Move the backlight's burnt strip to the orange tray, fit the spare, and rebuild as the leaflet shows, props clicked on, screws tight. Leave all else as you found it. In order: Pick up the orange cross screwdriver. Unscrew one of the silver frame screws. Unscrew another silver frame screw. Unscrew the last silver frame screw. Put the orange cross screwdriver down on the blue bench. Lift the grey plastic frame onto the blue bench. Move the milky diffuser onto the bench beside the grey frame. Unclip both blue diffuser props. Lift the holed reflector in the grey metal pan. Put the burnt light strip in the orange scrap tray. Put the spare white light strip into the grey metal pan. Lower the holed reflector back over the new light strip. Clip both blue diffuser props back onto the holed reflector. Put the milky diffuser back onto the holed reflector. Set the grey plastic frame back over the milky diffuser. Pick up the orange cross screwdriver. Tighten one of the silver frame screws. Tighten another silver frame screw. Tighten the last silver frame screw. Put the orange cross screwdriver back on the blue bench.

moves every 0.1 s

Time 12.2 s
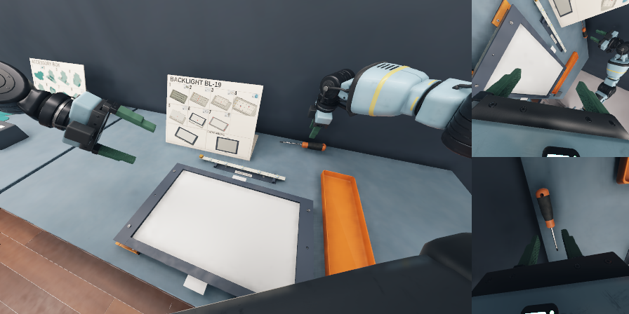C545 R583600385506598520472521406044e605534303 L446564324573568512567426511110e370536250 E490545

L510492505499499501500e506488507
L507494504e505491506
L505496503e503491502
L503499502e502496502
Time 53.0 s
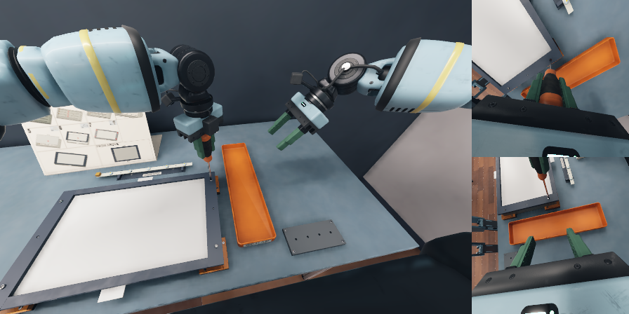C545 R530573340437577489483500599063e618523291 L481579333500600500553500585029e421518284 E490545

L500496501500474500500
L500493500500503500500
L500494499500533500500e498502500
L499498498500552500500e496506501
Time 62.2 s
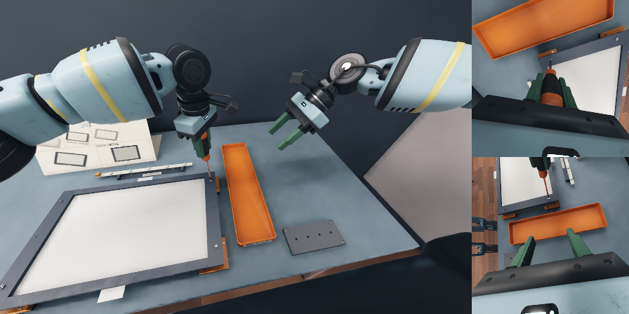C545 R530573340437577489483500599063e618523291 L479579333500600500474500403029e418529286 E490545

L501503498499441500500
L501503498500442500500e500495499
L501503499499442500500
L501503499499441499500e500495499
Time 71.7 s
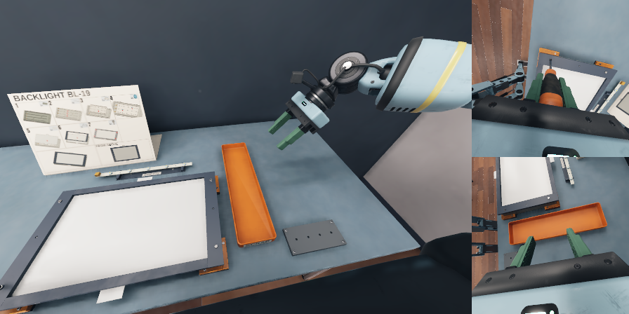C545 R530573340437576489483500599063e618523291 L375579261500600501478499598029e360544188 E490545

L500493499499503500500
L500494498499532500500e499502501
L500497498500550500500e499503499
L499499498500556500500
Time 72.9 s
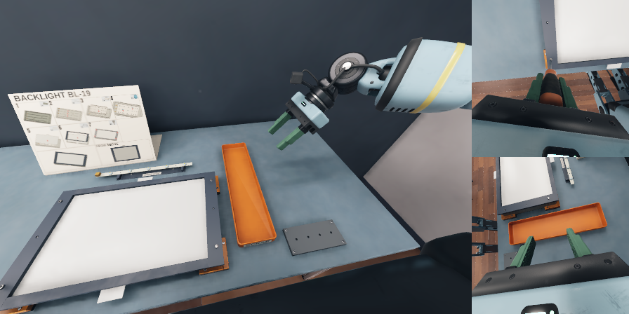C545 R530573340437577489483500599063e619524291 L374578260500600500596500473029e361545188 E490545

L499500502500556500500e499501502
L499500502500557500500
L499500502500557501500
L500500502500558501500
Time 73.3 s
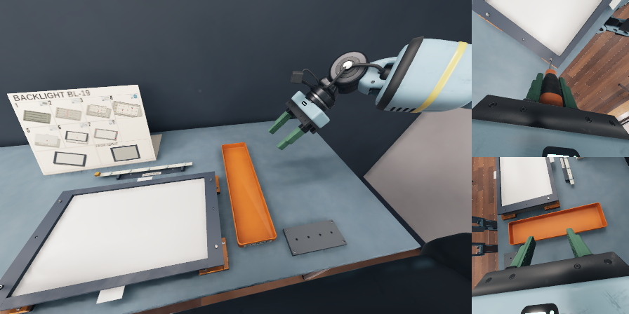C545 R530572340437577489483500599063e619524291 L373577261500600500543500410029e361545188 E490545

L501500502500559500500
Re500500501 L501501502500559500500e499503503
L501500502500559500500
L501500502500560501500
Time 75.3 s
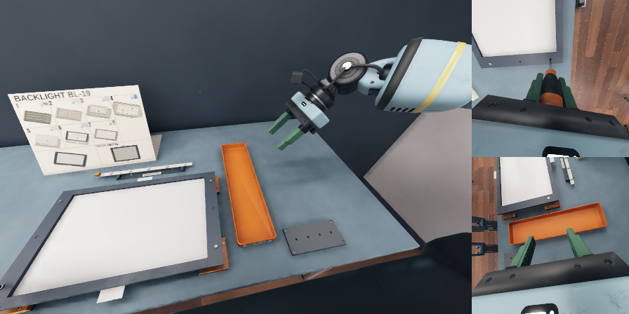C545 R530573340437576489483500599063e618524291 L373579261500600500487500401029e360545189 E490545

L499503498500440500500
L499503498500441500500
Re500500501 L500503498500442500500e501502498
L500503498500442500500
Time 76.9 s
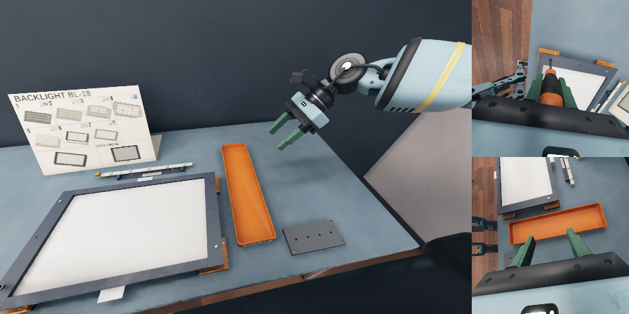C545 R530573340437577489483500599063e618523291 L376579261500600501479499598029e360545188 E490545

L499493499499500500500
L499494498500529500500
L500497498500549500500
L500500498500555500500
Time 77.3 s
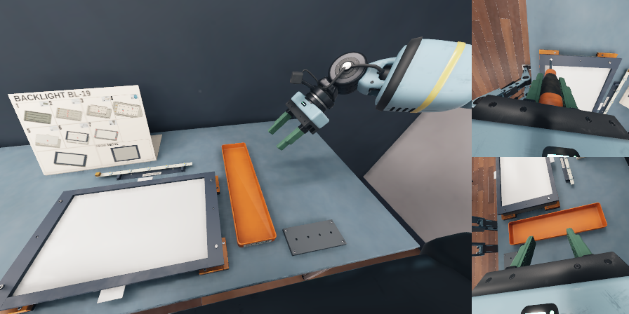C545 R530573340437577489483500599063e618523291 L375577260500600500512500599029e360545188 E490545

L499500499500556500500e499502500
L498500499500557501500
L498500499500557501500
L498500499499557500500
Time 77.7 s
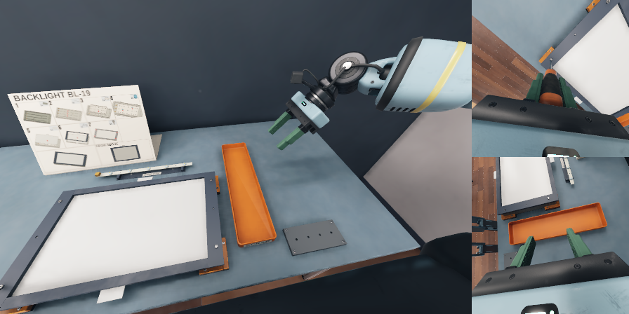C545 R530573340437577489483500599063e619523291 L375577260500600500583500556029e361545187 E490545

L498500500499556500500e499502501
L498501501500556501500
L498501501500556501500
L498500501500557500500
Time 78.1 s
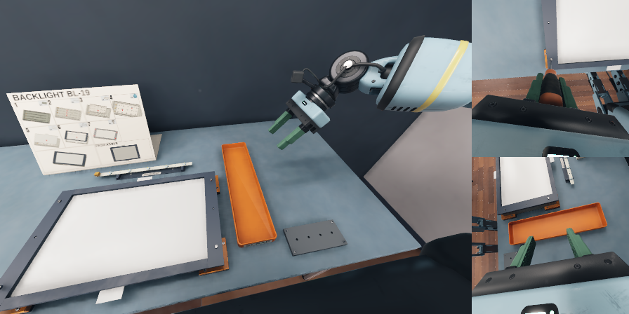C545 R530572339437577489483500599063e619523290 L374577260500600500597500475029e361545187 E490545

L499500501500557500500
Re500500501 L499500501500556500500e500503502
L499500502500557501500
L499500503500557501500
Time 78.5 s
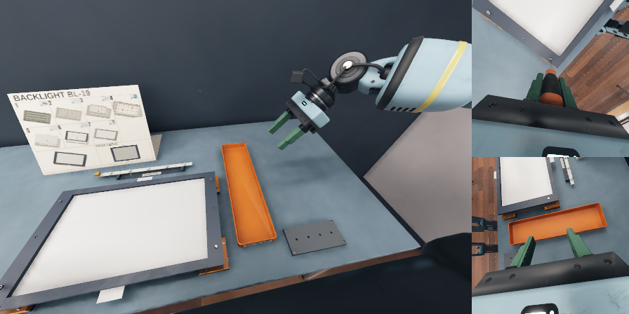C545 R530572340437577489483500599063e619523291 L373577261500600500545500411029e360546188 E490545

L500501502500558500500
L501500502500559500500
L502500501500560500500
L502500501500560501500
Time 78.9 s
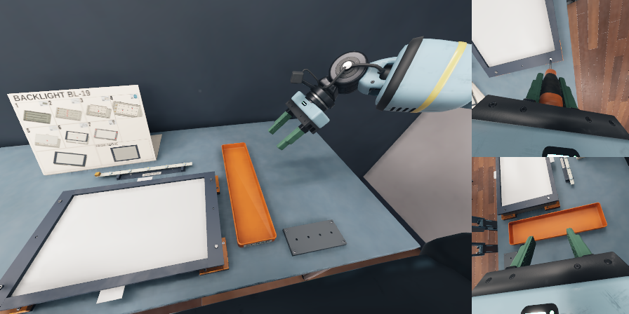C545 R530573340437577489483500599063e619524291 L374578261500600500459500409029e360545189 E490545

Re500500501 L502500502500560500500e499503502
L502501501500560500500
L502500501500559500500
L502503499500544500500
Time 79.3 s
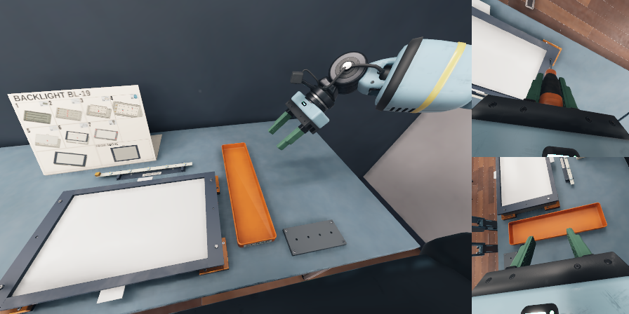C545 R530573340437577489483500599063e619524291 L374578262500600500403500475029e360545190 E490545

L501505500500520500500
L500505500
hold
hold
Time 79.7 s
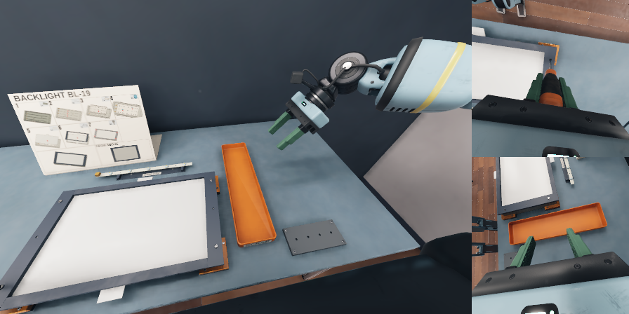C545 R530573340437576489483500599063e619524291 L375579262499600500400499493029e360545189 E490545

L499502500500475499500
L498502500500450499500
L497502499500440499500
L497502499500439499500e500503499
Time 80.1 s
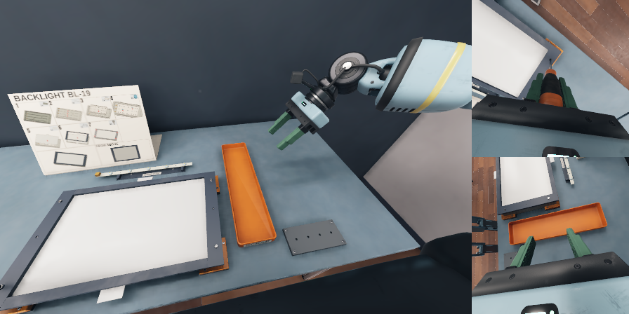C545 R530573340437576489483500599063e619524291 L374579262500600500421500439029e360545189 E490545

Re499497500 L498502499500440500500
L499502499500440500500e499501498
L498502498500439500500
L498502498500440500500
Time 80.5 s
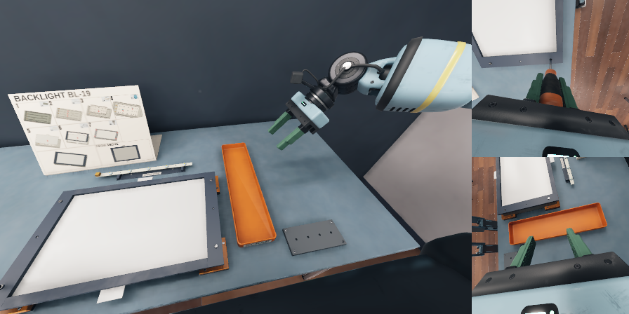C545 R530573340437576489483500599063e618523291 L373579261500600500487500401029e360546189 E490545

L499502498500441500500
L500502498500442500500e500502498
L500502498500442500500
L500502498500442500500
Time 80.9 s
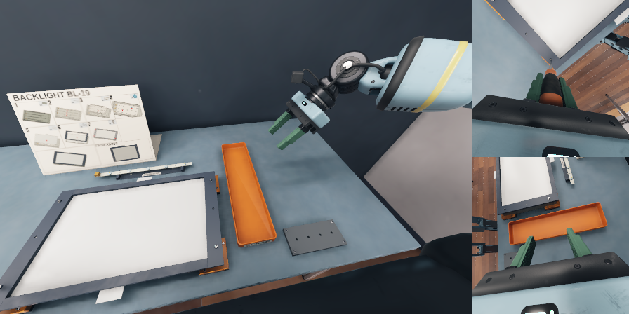C545 R530572339437577489483500599063e618523291 L374578260501600500575500434029e361545187 E490545

L500502499500443500500
L501502499500443500500e499501500
L501502500499443501500
L501502500499442500500
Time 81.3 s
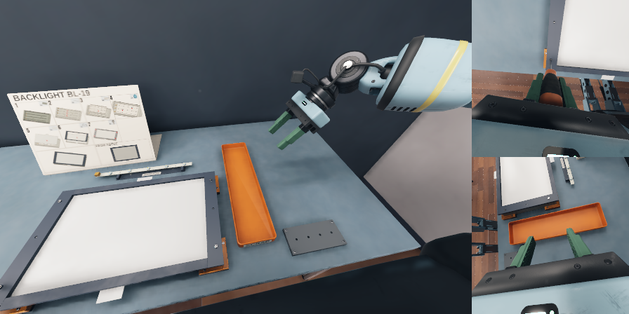C545 R530572340437576489483500599063e618523291 L374579260501600500599499513029e361545187 E490545

L501502500500443500500
L501502500500443501500
L500502500499443500500e499502502
L500502501499442500500
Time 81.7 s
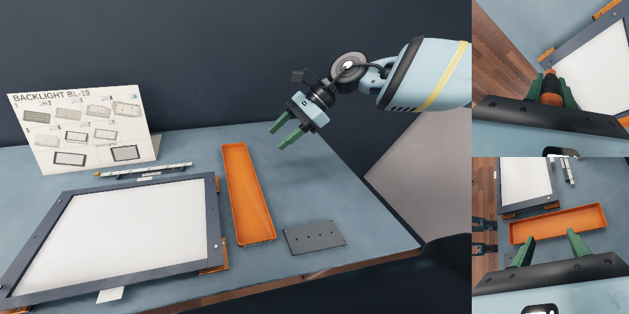C545 R530572339437576489483500599063e618523290 L375578260501600501555499583029e361545187 E490545

L500502501499443500500
L500502501499443500500
L500501501499452500500
L500496500499473500500
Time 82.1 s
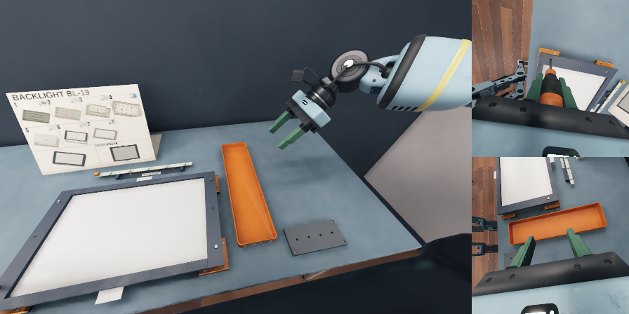C545 R530572339437576489483500599063e619523290 L375578261500600501478500598029e361544188 E490545

L500493499499500501500
L500494498500529501500
Re500500501 L500497498500549500500e500503500
L499499498500556500500
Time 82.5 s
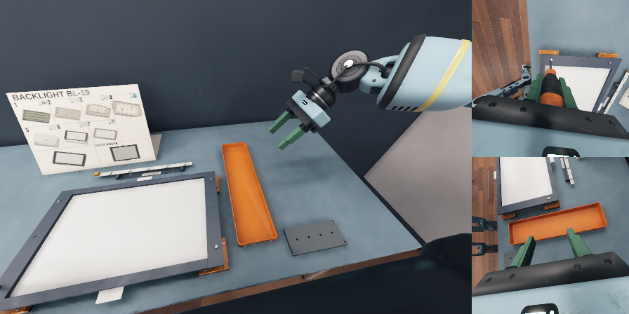C545 R530572339437577489483500599063e619523290 L375576260500600500512500599029e360544188 E490545

L498500499500557500500
L498501498499556500500
L498500499500556501500
L498500500500557501500
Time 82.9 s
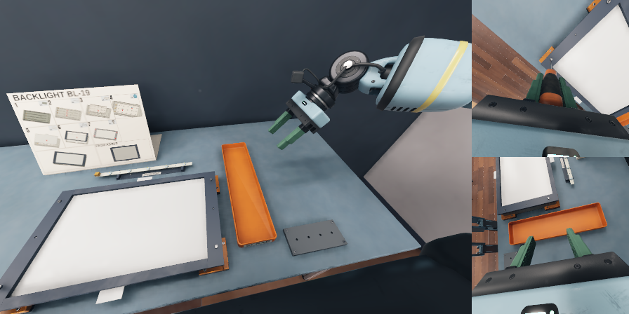C545 R530572340437577489483500599063e619523290 L375576260500600500582500557029e361545187 E490545

Re500500501 L498500500500557500500e500503501
L498500500500556500500
L498500501500557501500
L499501501499557501500
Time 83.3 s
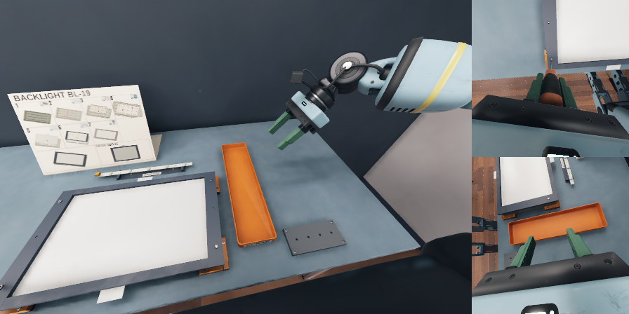C545 R530573340437577489483500599063e619524291 L374577260500600500597500475029e361545188 E490545

L499500502500556501500
L499500502500556500500
Re500500501 L499500502500557500500e500503502
L500500502500558500500
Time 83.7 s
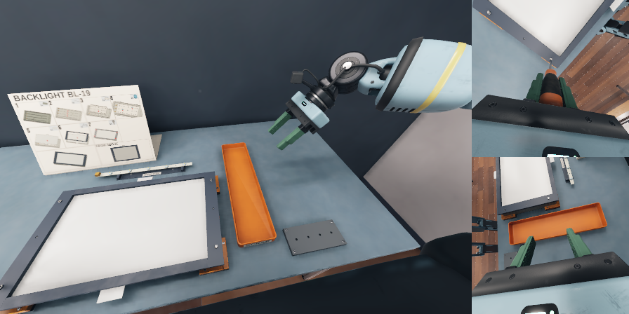C545 R530573340437577489483500599063e619524291 L373577261500600500545500411029e360546189 E490545

L500500502500559501500
L501501501500559501500
L501500502500559500500
L501500502500559500500
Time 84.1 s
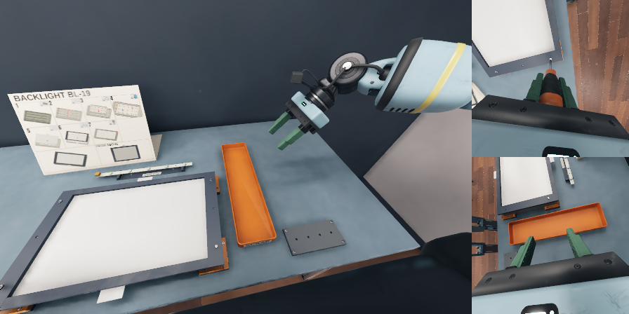C545 R530573340437577489483500599063e619524291 L373578262500600500459500409029e360545189 E490545

L502500501500560500500
L502501500500560500500e499502502
Re499497500 L502500501500560500500
L502502501500544500500e499501501
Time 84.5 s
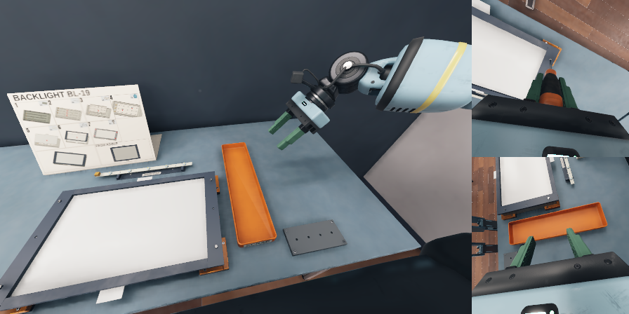C545 R531573340437577489483500599063e619524291 L374578262500600500403500475029e360545190 E490545

L501505500500520500500
L500506499
L500503499500500500500
hold
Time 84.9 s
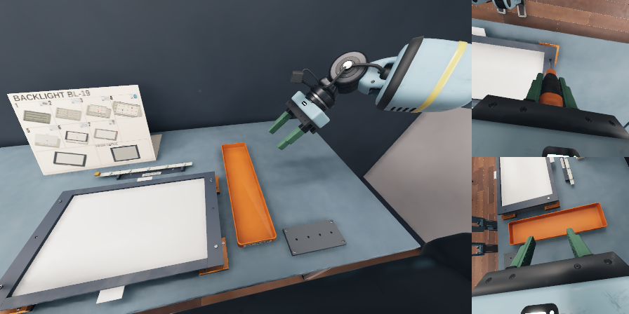C545 R530572340437576489483500599063e618523291 L374579262500600500400500493029e360545189 E490545

hold
L499502500500495500500
L498502500500475500500
L498502500500452499500
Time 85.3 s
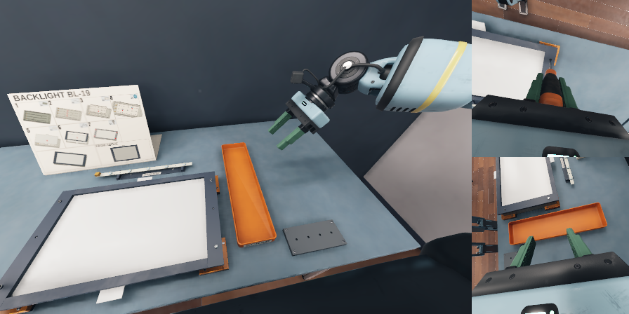C545 R530573340437576489483500599063e618523291 L374579262500600500402500478029e360545189 E490545

L497502500500441499500
L497502499500439500500e500502499
L498502499500440500500
L498502499500439500500
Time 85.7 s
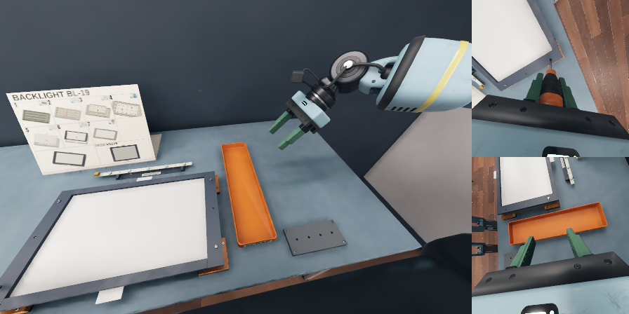C545 R530572339437577489483500599063e619523290 L374578261500600500454500411029e360545189 E490545

L498502498500439500500
Re500500501 L499502498500439500500e501502497
Re499496500 L499502498500440500500
L500502498500442500500e500501498
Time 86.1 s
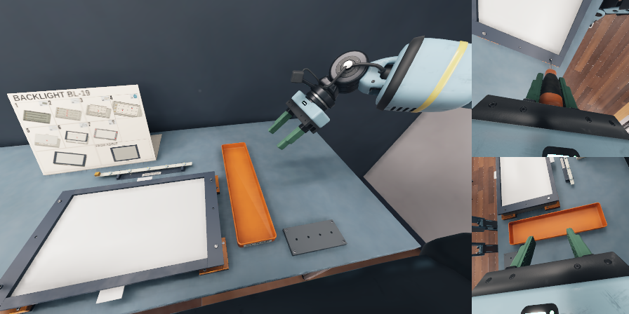C545 R530573340437576489483500599063e618524291 L373579261501600500541500409029e360546188 E490545

L500502498500442501500
L500502499500443501500
L500502499500443500500
L500502499500443500500
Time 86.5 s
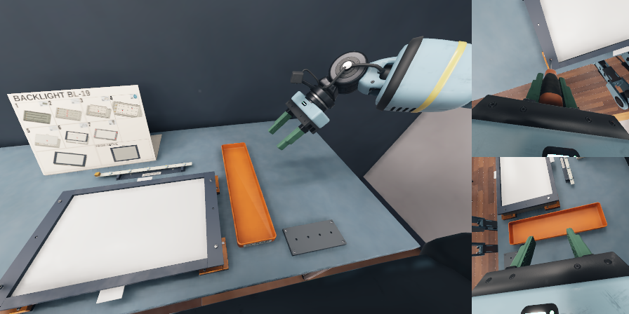C545 R530573340437576489483500599063e618523291 L374579260501600500596499471029e360545187 E490545

L501502499500443501500e500502500
L501502500500443501500
L501502500500442500500
L500502500500442500500
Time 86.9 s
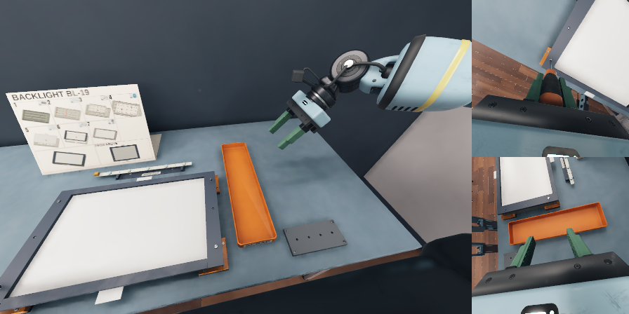C545 R530572339436576489483500599063e619523290 L375578260501600500585499553029e361545187 E490545

L500502501499443500500
Re500500501 L500502501499443500500e499501503
L500502501499443501500
L500502501499443500500
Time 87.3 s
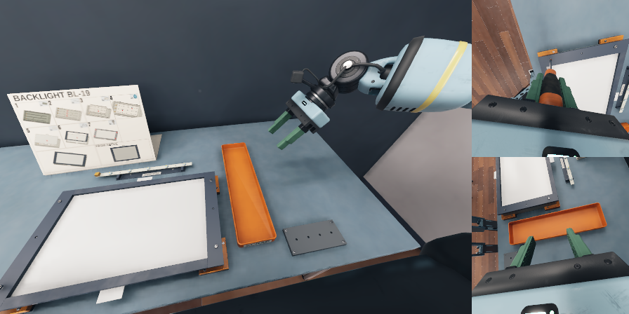C545 R530572340436576489483500599063e619524291 L375579261500600500515499599029e360545188 E490545

L500500501499452500500
L500496500500474500500
L500493499500501501500
L500493498500529501500
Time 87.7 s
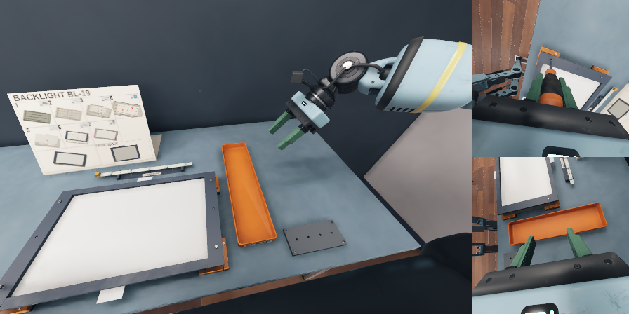C545 R530573340437577489483500599063e619524291 L375578261500600500473500596029e361545188 E490545

L500497499499549500500
L499499498499556500500e499503500
Re499497500 L498500498500556500500
L498500499500556500500e499502499
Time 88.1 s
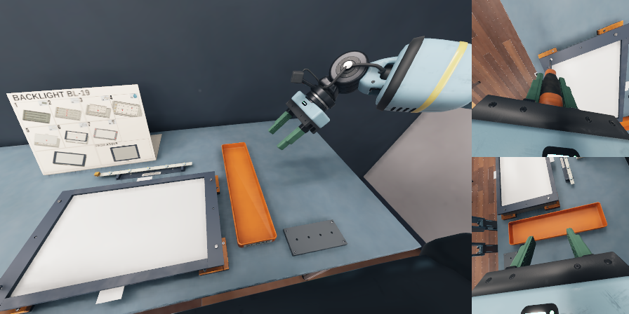C545 R531573339437577489483500599063e619523291 L375576260500600500552500586029e361545188 E490545

L498500499500557501500
L498501499500557501500
L498500500500557500500
L498500501499557500500
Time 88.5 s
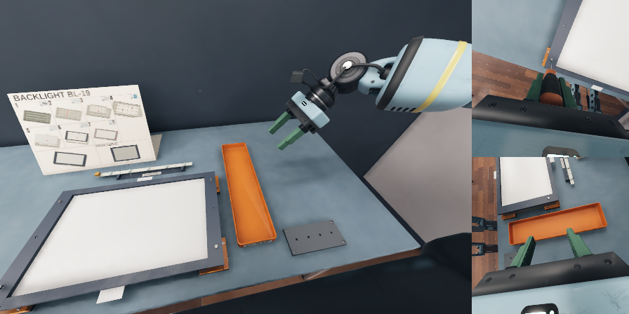C545 R530573340437577489483500599063e618523291 L374577260500600500598500517029e361545187 E490545

L498500501500557501500e499502501
L498500501500557501500
L499500501500556500500
L499500502500556500500
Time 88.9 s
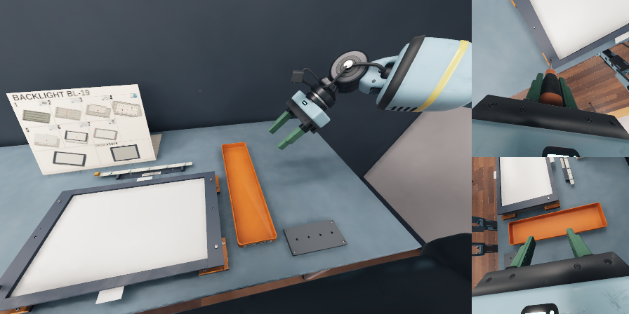C545 R530572339437577489483500599063e619523290 L373576260500600500584500446029e361545188 E490545

L499501502500557500500
L500501502500558501500
Re500500501 L501500502500558501500e499503503
L501500502500559500500
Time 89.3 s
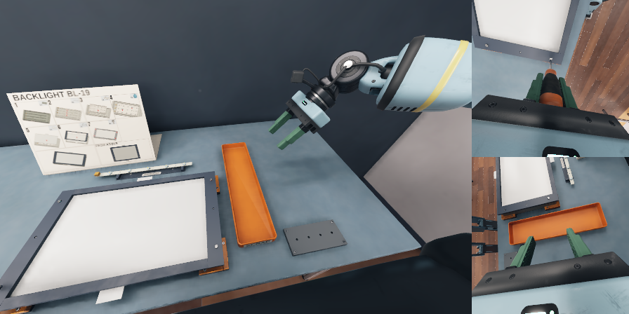C545 R530572339437577489483500599063e619523290 L373577261500600500514500401029e360545189 E490545

L501500502500560500500
L501501501500560500500
L502500501500559501500
L502500501500559501500
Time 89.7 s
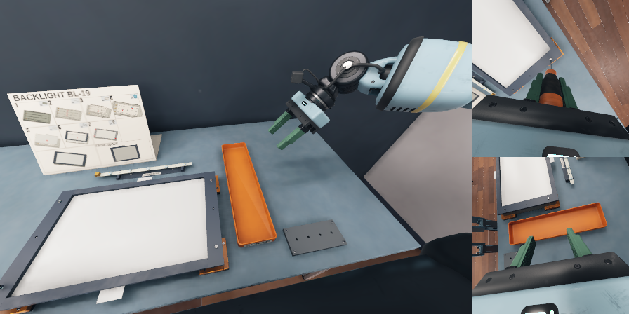C545 R530573340437577489483500599063e619523291 L374577262500600500431500428029e360545189 E490545

L502500501500559500500
L502502500500544500500
Re500500501 L501505500500520500500e500504500
L500505500
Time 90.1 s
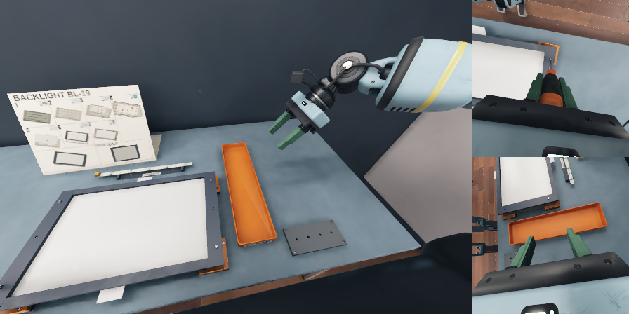C545 R530573340437577489483500599063e619524291 L375578262500600500400500492029e360545189 E490545

hold
L500502500500500500500
hold
hold
L499502500500484500500
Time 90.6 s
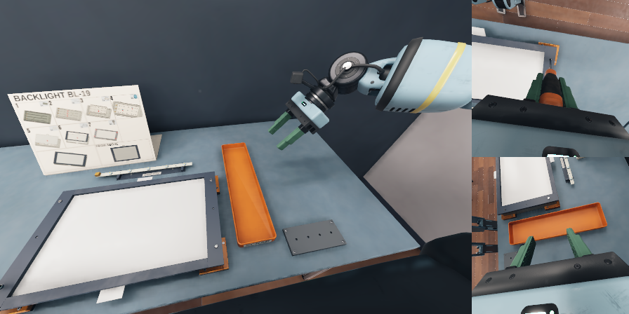C545 R530573340437577489483500599063e619524291 L374579262500600500400500493029e360546190 E490545

L498502500500460500500
L497502500500445499500
L497502499500440499500
L498502499500439500500
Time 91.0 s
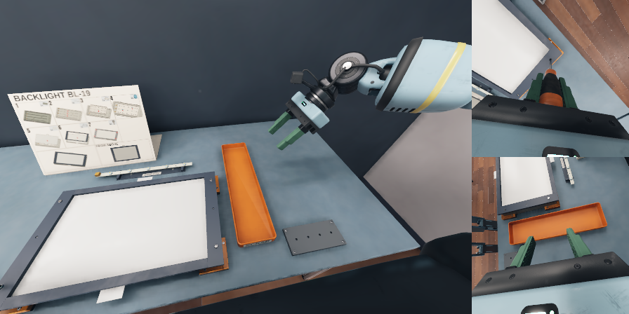C545 R530573340437576489483500599063e619524291 L374579262500600500429500429029e360545189 E490545

L498502499500439500500e499502499
L498502499500440500500
L499502498500440500500
L499502498500440501500
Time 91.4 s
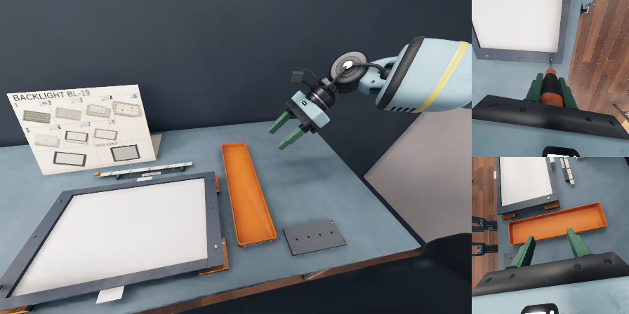C545 R530572340437576489483500599063e619524291 L373578261501600499499499400029e360545188 E490545

L499502498500441501500
Re500500501 L499502498500442500500e501503498
L500502498500442501500
L500502499500442501500
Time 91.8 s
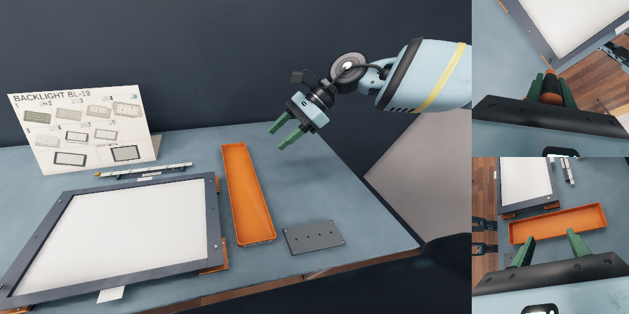C545 R530573340437577489483500599063e619524291 L374579260501600500583499444029e360546188 E490545

L501502499500442501500
L501502499500442501500
L500502499500442500500e499501500
L500502500500442500500
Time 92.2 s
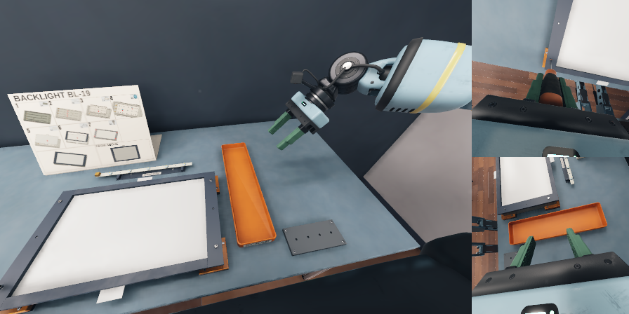C545 R530573340437576489483500599063e618524291 L374579260501600500599499515029e361546187 E490545

L501502500499442501500
L501502501499443501500
L500502501499443501500
L500502501500442500500e498501502
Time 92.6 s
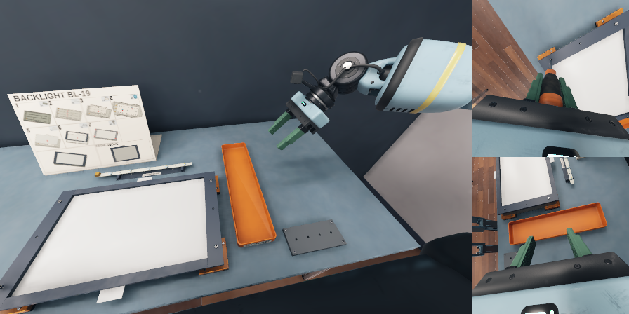C545 R530573340437576489483500599063e619524291 L375579260501600500545500589029e360545188 E490545

L500502501500442500500
L500501501499445500500
L500497501499464500500
L500493499500489501500
